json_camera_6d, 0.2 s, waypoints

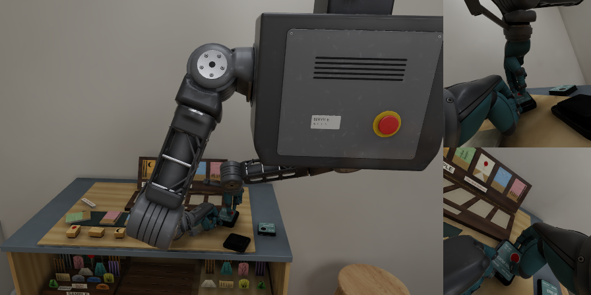R 33 236 1151, -2 94 34, 21 -33 92, 32, tips 16 30 122, 23 79 125, 6 76 124, -10 41 62. L -8 276 1131, 58 58 57, -35 81 -47, 0, tips 21 -44 80, 17 -48 124, 6 -43 74, -10 -40 66. Base. Camera 652, 2 -95 -33
{"right": {"position": [0.033, 0.236, 1.151], "rotation": [-0.978, -0.090, 0.189, 0.209, -0.329, 0.921], "gripper": 0.032, "thumb": [0.016, 0.030, 0.122], "index": [0.023, 0.079, 0.125], "middle": [0.006, 0.076, 0.124], "ring": [-0.010, 0.041, 0.062]}, "left": {"position": [-0.008, 0.276, 1.131], "rotation": [0.740, -0.074, -0.669, -0.346, 0.811, -0.472], "gripper": 0.000, "thumb": [0.021, -0.044, 0.080], "index": [0.017, -0.048, 0.124], "middle": [0.006, -0.043, 0.074], "ring": [-0.010, -0.040, 0.066]}, "base": [0.000, 0.000, 0.000]}

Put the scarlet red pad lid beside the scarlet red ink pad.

{"right": {"position": [0.035, 0.238, 1.149], "rotation": [-0.978, -0.088, 0.189, 0.207, -0.325, 0.923], "gripper": 0.048, "thumb": [0.015, 0.015, 0.124], "index": [0.023, 0.077, 0.125], "middle": [0.006, 0.078, 0.126], "ring": [-0.010, 0.040, 0.066]}, "left": {"position": [-0.004, 0.284, 1.133], "rotation": [0.748, -0.076, -0.659, -0.342, 0.807, -0.481], "gripper": 0.000, "thumb": [0.021, -0.044, 0.081], "index": [0.016, -0.052, 0.126], "middle": [0.006, -0.044, 0.074], "ring": [-0.010, -0.040, 0.066]}, "base": [0.000, 0.000, 0.000]}
